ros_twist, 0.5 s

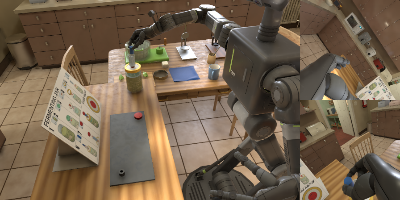R 460 -417 1187, 68 38 -63, 48 -88 0, 9, tips 15 29 124, 16 60 125, 6 45 62, -10 43 56, -22 42 51. L 316 442 1239, 63 -77 -9, -75 -64 19, 96, tips 15 12 123, 21 -106 124, 4 -106 125, -13 -107 122, -28 -104 102. Base. Camera 521 725 1718, -10 -78 -62, -99 16 -5

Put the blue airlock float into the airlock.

right_twist: {linear: {x: 0.000, y: -0.032, z: -0.025}, angular: {x: 0.00, y: -0.01, z: -0.06}}
right_gripper: {position: 0.000}
right_thumb: {thumb_x: 0.000, thumb_y: 0.000, thumb_z: 0.000}
right_index: {index_x: 0.000, index_y: 0.000, index_z: 0.000}
right_middle: {middle_x: 0.000, middle_y: 0.000, middle_z: 0.000}
right_ring: {ring_x: 0.000, ring_y: 0.000, ring_z: 0.000}
right_little: {little_x: 0.000, little_y: 0.000, little_z: 0.000}
left_twist: {linear: {x: -0.001, y: -0.001, z: 0.000}, angular: {x: 0.00, y: 0.00, z: 0.00}}
left_gripper: {position: 0.096}
left_thumb: {thumb_x: 0.000, thumb_y: 0.000, thumb_z: 0.000}
left_index: {index_x: 0.000, index_y: 0.000, index_z: 0.000}
left_middle: {middle_x: 0.000, middle_y: 0.000, middle_z: 0.000}
left_ring: {ring_x: 0.000, ring_y: 0.000, ring_z: 0.000}
left_little: {little_x: 0.000, little_y: 0.000, little_z: 0.000}
cmd_vel: {linear: {x: 0.000, y: 0.000}, angular: {z: 0.000}}
